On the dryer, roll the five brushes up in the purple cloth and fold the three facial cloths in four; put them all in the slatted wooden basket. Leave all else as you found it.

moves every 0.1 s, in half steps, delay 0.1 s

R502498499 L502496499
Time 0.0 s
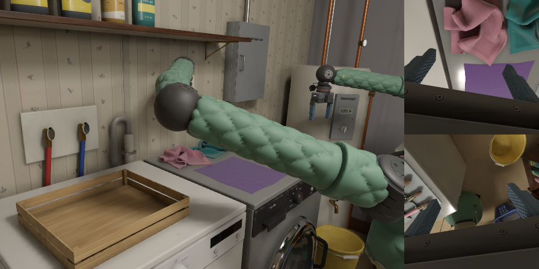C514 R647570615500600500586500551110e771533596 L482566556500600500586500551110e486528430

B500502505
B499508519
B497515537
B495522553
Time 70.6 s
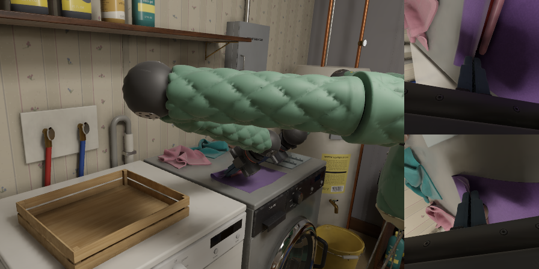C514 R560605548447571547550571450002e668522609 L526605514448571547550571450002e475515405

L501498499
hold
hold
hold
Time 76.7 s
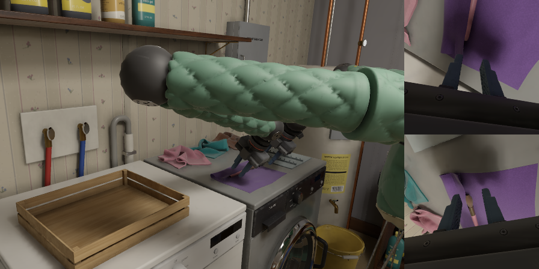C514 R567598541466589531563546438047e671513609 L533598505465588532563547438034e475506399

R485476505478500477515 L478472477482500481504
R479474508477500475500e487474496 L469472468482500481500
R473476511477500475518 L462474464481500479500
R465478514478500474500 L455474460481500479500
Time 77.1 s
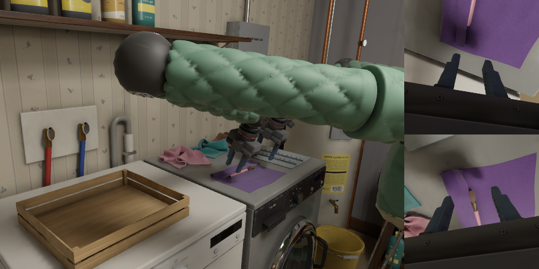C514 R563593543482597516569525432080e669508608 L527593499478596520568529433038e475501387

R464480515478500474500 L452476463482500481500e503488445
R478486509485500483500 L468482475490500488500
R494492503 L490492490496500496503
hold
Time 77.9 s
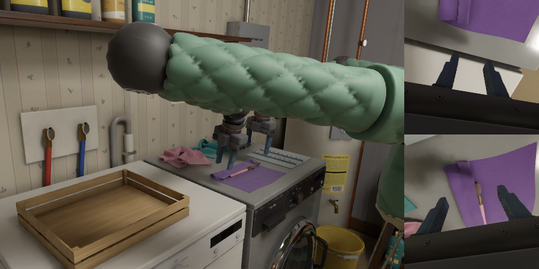C514 R558591545494600506571509430080e665507608 L520590494487598512570517431041e475499379

hold
hold
L504496501
hold
hold
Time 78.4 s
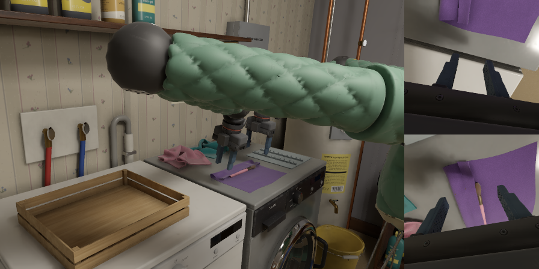C514 R558591545494600506571509430080e665507608 L521590494487598512570517431041e475499379

hold
R507496510499500499500 L505498510500484497504
R515494519 L508498521503468494508
R521492525497500500500 L511498529503460494500
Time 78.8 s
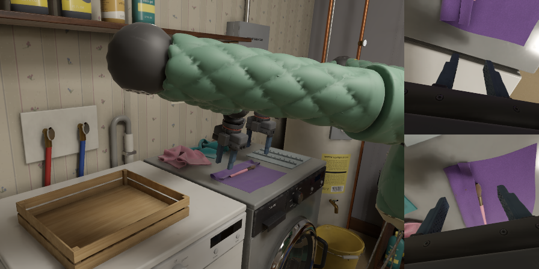C514 R559590547494600506571508430080e667507608 L521590497488599511577516439049e475500382

R523492525497500500500 L512498528501460493504
R520492522499500499500e520498502 L512498528501464493500e498506542
R518492522 L509498525503464494504e500504538
R516492521499500499500 L509498525503466494500
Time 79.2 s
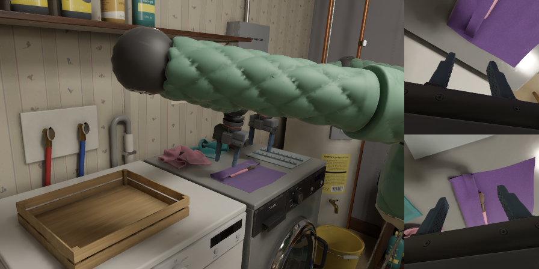C514 R563589552495600504571507430080e673506609 L523590502490599509592513462057e475500388

R518492519497500497500 L509500522500466494503
R516492521 L508500524500466494500
R516492521 L511502524501466496503
R516492518499500499500 L511502524501468496500
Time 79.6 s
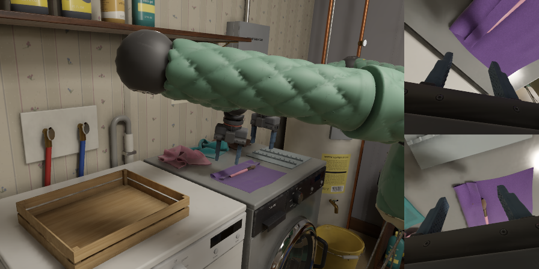C514 R566589556496600503571505430080e679506609 L524590508492599507599509486063e475502395

R516492518 L509500522501470496503e501508534
R515492517499500499500 L508500521501470496500e504502537
R515494517 L508502521501470496503e504506537
R515494517500500497500 L508502521500472497500
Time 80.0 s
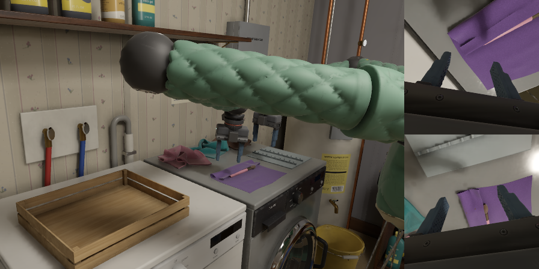C514 R569588560497600502571503430080e683506610 L526591512493600506600506507069e476502400

R515494517 L509502520500474497500
R512494514499498499500 L508502518500474497500
R512494511 L508502518501474496505
R512492511499500499500 L508502518500476497500
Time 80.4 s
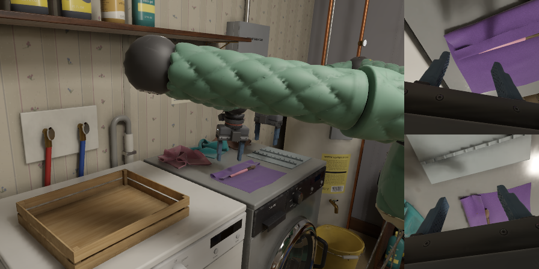C514 R571587564498600501572502430080e687507610 L527592517494600505596504526074e476503405

R512492511 L509504517500478497500
R510494512 L506504517500478497500
R510496512 L506504517500478497503
R509494511 L506502517500480497500
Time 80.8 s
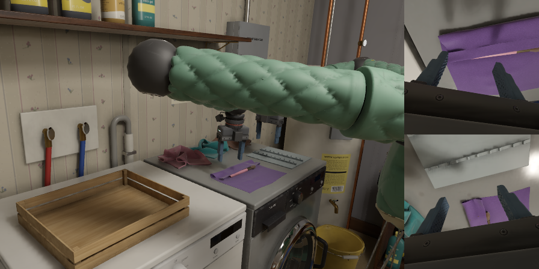C514 R574586567499600500572501430080e690507610 L529593521496600503591502541077e477505410

R509494508499500499500 L508502515500482497500e505506530
R509494508 L506504514500482497500
R509494508 L507504513499484499500
R509496508 L507506513499484499500
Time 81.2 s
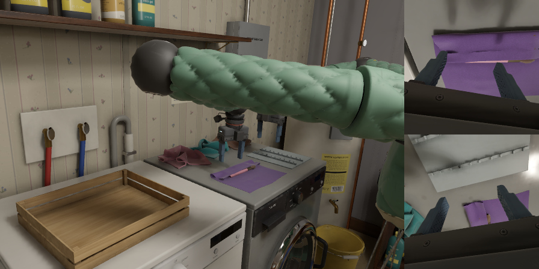C514 R575586569499600500572500430080e693507610 L530595525497600502585501552077e477505414

R507494507 L506504514499486499503
R506496505 L505506513501486499500
R503494506 L505504513501488499500
R504496504 L506504511499488499500
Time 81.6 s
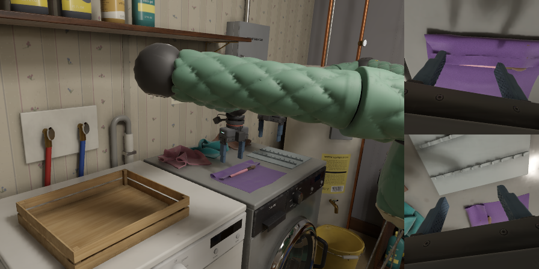C514 R576585571499600500572500430080e695507610 L531596528498600502580500561080e478506418

R504494504 L506504511499490499500
R504496504e490498499 L506506511500492500500
R504496504 L506508511500492500500
R504496501 L505510510500492500500
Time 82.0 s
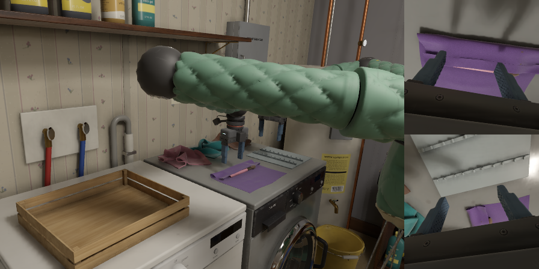C514 R577585572499600500572500430080e696506610 L532598531498600501575501566080e479508422

R504494501 L506512508500492497500
R503494503 L506512508500492497500
R503494503 L506512508500494500500
R503496503 L503514508500494500500
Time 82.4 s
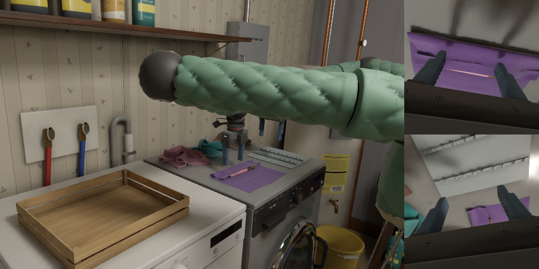C514 R578585573499600500572500430080e697506610 L534601533500600500572500570080e479510424

R503496500 L504516507e506510522
R501496499 L504516507500496500500e506510522
R501496499 L504514507
L503508503500498500500
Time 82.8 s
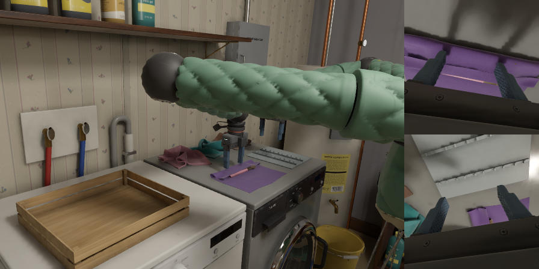C514 R578585574499600500572500430080e698506610 L534605535500600500570500572080e480511427

hold
hold
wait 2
L498496496
R498496496
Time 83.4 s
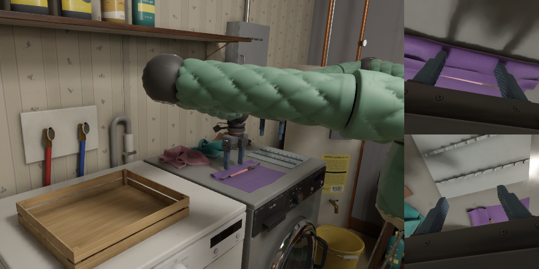C514 R578585574499600500572500430080e698506610 L534605535500600500570500572080e480511427

hold
hold
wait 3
L500498497
L500500497
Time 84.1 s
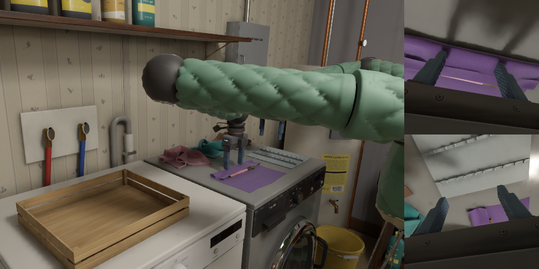C514 R578585574499600500572500430080e698506610 L534605535500600500570500572080e480511427

hold
L500500497
hold
L501500496
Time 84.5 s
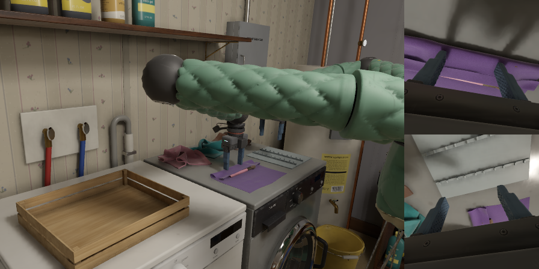C514 R578585574499600500572500430080e698506610 L534606535500600500570500572080e480512427

L504500493
L507500493
L508500491
L510500490
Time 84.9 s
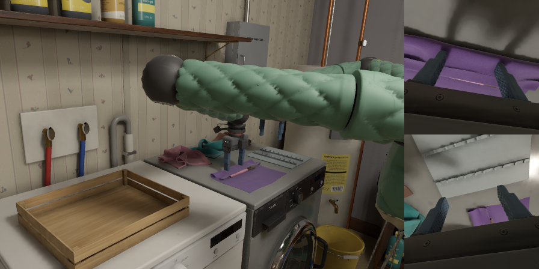C514 R578585574499600500572500430080e698506610 L535606534500600500570500572080e480512427

L510498487
L511498486
L511500488
L511500488
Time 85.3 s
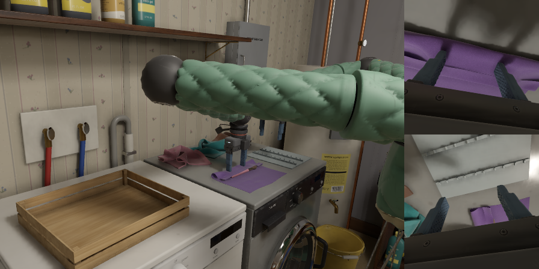C514 R578585574499600500572500430080e698506610 L537606532500600500570500572080e480512426

L511500488
L511498486
L511498486
L510500487
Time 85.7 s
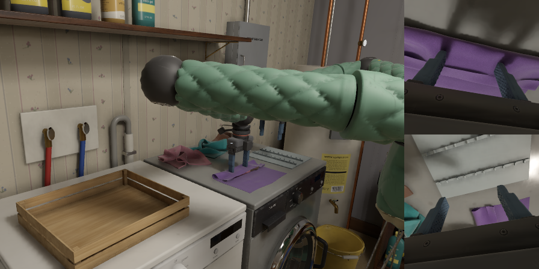C514 R578585574499600500572500430080e698506610 L539606530500600500569500572080e480512425

L511500488
L510498490
L507498490
L504498493
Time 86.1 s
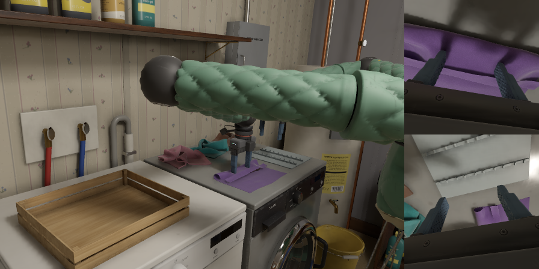C514 R578585574499600500572500430080e698506610 L541606528500600500570500572080e479512425

hold
hold
hold
hold
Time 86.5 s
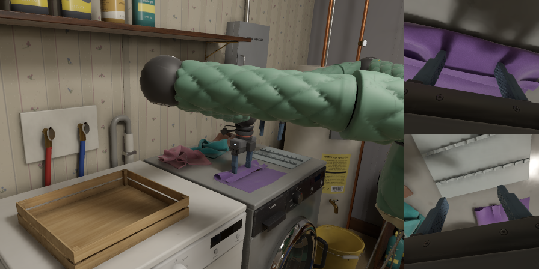C514 R578585574499600500572500430080e698506610 L541606528500600500570500572080e479512425

L501500496
L504500493
L507498490
L507498490
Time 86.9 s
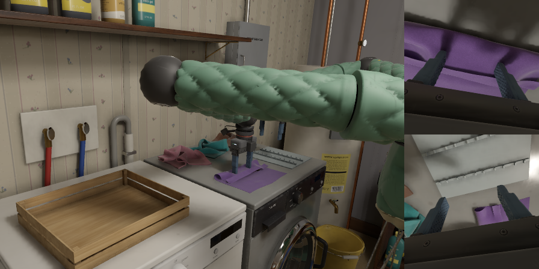C514 R578585574499600500572500430080e698506610 L542606527500600500570500572080e479512425

L507500490
L510500490
L511498488
L508498488
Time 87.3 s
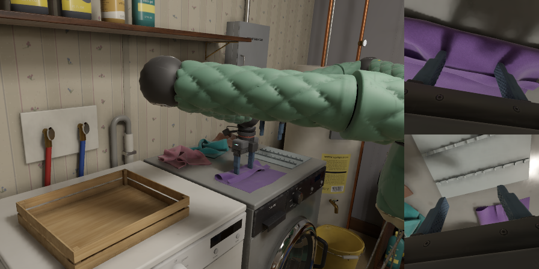C514 R578585574499600500572500430080e698506610 L544606526500600500570500572080e479512424

L507500490
hold
L503500494
hold
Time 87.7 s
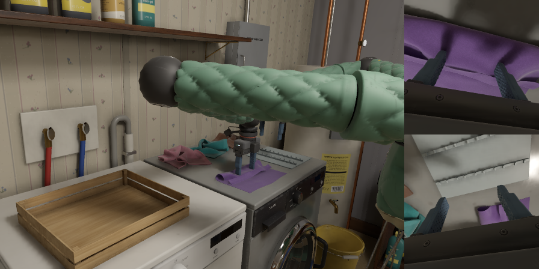C514 R578585574499600500572500430080e698506610 L545606525500600500570500572080e479513424

hold
hold
hold
R508498488506486503500 L501492499499500499500
R518498478510472507497 L501484499499500499503
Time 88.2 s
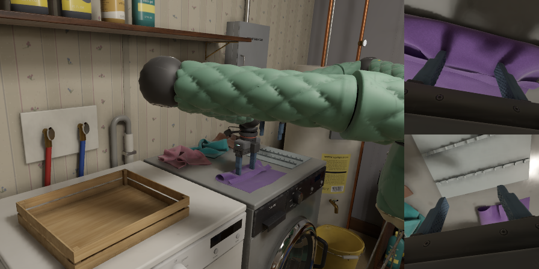C514 R578585574499600500572501431080e698506610 L545606525500600500570500572080e479513424

R522500474512466508500 L501480499499500499500
R520498473512466508497 L503480497499500499500
R519500471512466508500e507498498 L501484496497500497500
R516502471512466508500e508500500 L501486496497500497500
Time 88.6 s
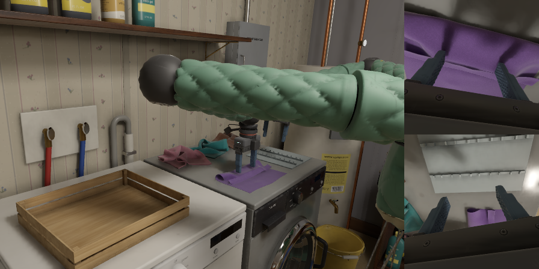C514 R582585569492599507586510450076e703507610 L545603525501600499570500572083e479511423

R515502473513468507500 L500490497497500497500
R513504471514470505500 L503492497497500497500
R510502471514470505500 L504496496496500496503
R509502470514470505497 L504498496497500494500
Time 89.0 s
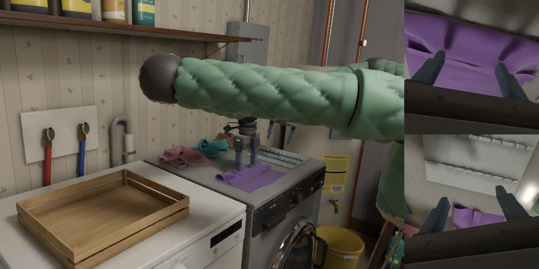C514 R585586564485598514594518472076e704507609 L546602524504600496569500572083e479511424

R507502466516470507500 L504498496497500494500
R505504460516470507500 L505498494496500496500
R499504455517468505500e470498502 L507496493494500495500
R496506452519468504500e459494503 L507498493494500495500
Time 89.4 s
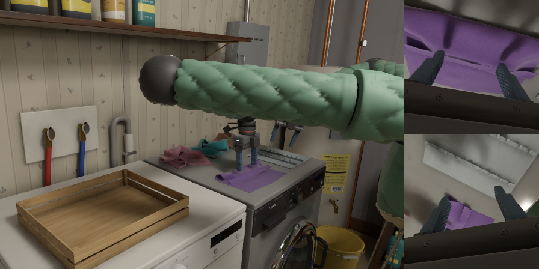C514 R586587557477595520597524495073e703507610 L546602524507600493570500572086e479512424

R493506449520468502500 L508498491496500493500
R493506449520470502500 L508498491496500493503
R491508448520470502500 L508496491496500493500
R489508445520470502500 L510496490494500495500
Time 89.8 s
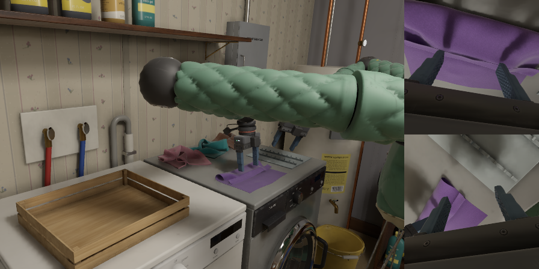C514 R585589547470591528595525520073e693506610 L548602523512599489569499572086e479514424

R486508445521470501500 L512498490493500493500
R484510444520472499500e415496494 L511498491493500493500
R484510444520474499500 L510498490494500492500
R481510444520476499500 L510498490496500493500
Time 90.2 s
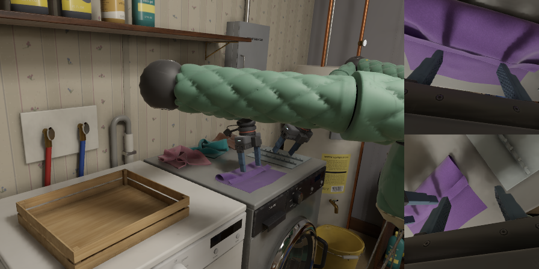C514 R582591537463587534588521542073e676505609 L550602521516597485570500572089e479515424

R479510447520478499500 L510500490494500495500
R477512448517478500497 L511498491494500495500
R479512453516480498500 L508498491494500495500e502508507
R482510455516484498500 L508498491496500493500e503508508
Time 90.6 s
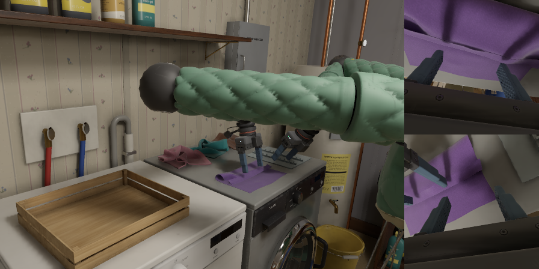C514 R578594526458582538580514558070e658506606 L552602520521596481569499572089e479516425

R483510457514486500500 L508498491497500494500
R483510459511488500500 L508498491496500496500
R483512465508490500500 L507498493497500497500
R482512469508492500500 L507498496497500497500
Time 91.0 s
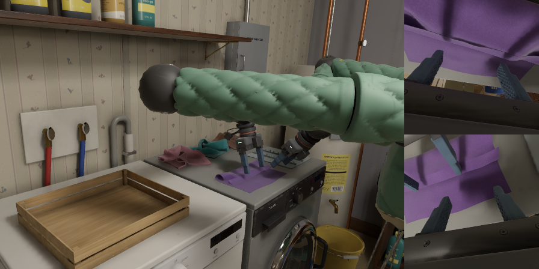C514 R574597518455579542574507567070e642508601 L553602518524594478570499572089e479517425

R484514476506494500500e457506481 L504500496497500497500
R482514478504494498500e464506485 L504502496497500497500
R481516482504496498500e468510487 L504506496
R480516484503496500500 L506510497499500499500
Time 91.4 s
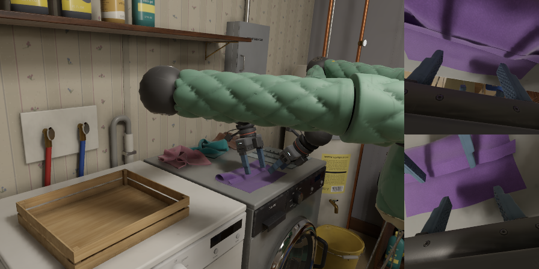C514 R570600513453578543571504570070e633509597 L554603518526594476569499572089e479518425

R480518486503496500500 L504514496497500497500
R480518489 L503514497
R481522491501498499500 L504516498
R483520492 L504514498
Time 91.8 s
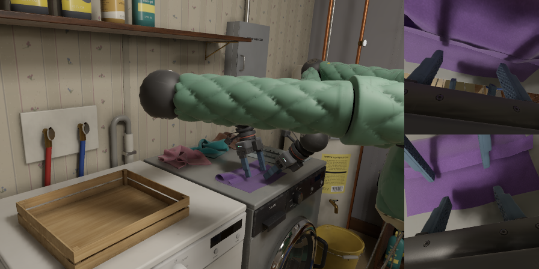C514 R565605511453577543570502572070e628512595 L554606517527593475569499572089e479521426

R489512495 L504508498
L501502499
hold
hold
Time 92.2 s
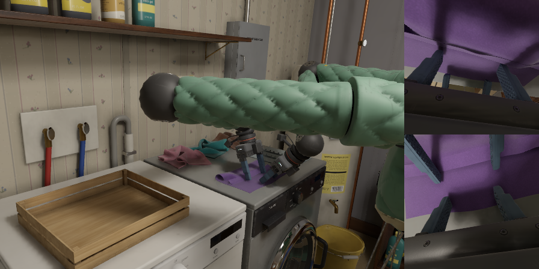C514 R563607510453577543569502572070e626513594 L555608517527593475569499572089e479522426

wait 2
R501498501 L503498500
L504498501
R503498500
hold
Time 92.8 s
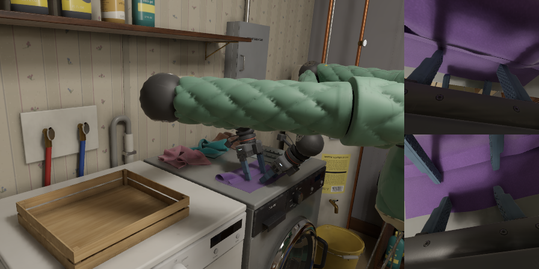C514 R563607510453577543569502572070e626513594 L555608517527593475569499572089e479522426

L501496499
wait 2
R501500501
R500502503
R499502501
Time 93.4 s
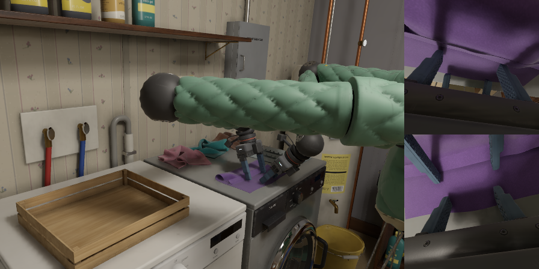C514 R563608511453577543569502572070e627514594 L555608517527593475569499572089e479522426

R500502500
R500502500
hold
R500502500
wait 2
R500502500 L500498500
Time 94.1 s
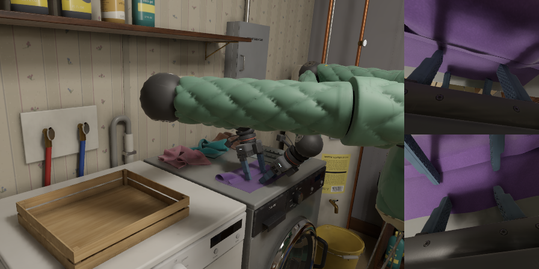C514 R563608511453577543569501572070e626514594 L555608517527593475569499572089e479522426

L499500501
L497502503501500501500
L496502504503500503500
L495500506506500505500
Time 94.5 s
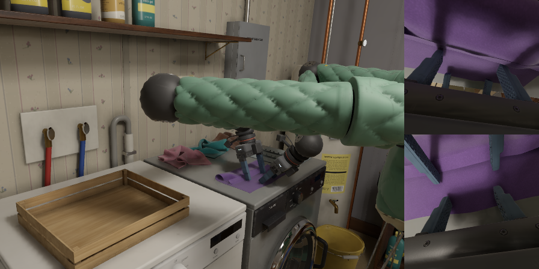C514 R563608511453577543569501572070e626514594 L554608518527593475569499572089e479522426

L493498507507500507500
L492498509509500508500
R500504500 L492500509510500510500e502494504
L492500509510500510500e502490504
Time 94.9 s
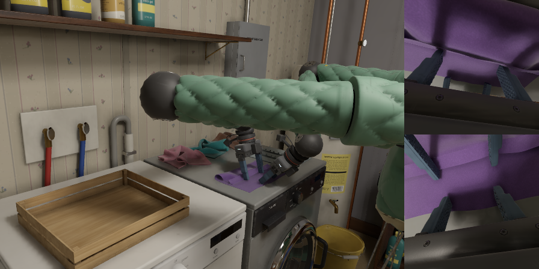C514 R563608511453577543569501572070e626514594 L552609520522595480569499572089e479520426

R500502500 L493498507509502508500
L493498507509500508500
L493500507509500508500
L493500507507500510500
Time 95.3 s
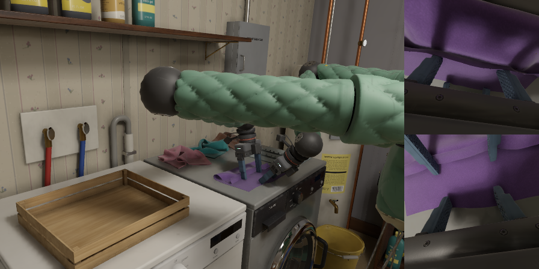C514 R562608511453577544569501572070e626514594 L550609521516598486570499572089e479518426

L493500507509500511500
L493500507510500510500
L495498506509500508500
R501504499 L493498507510500510500
